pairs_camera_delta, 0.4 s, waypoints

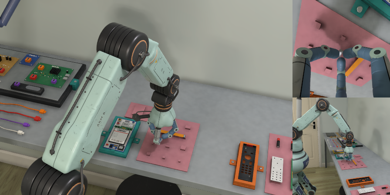R 49 145 1576, -4 77 63, 30 -60 75, 9, tips 0 -13 133, 11 6 132, -11 6 133. Base. Camera 1989, 4 -77 -63

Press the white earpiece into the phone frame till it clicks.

position x=-75 y=-59 z=+38 rotation rx=+0.0 ry=-0.7 rz=-0.6 grip=-9 thumb thumb_x=+0 thumb_y=+10 thumb_z=-7 index index_x=-14 index_y=-8 index_z=-11 middle middle_x=+14 middle_y=-8 middle_z=-11
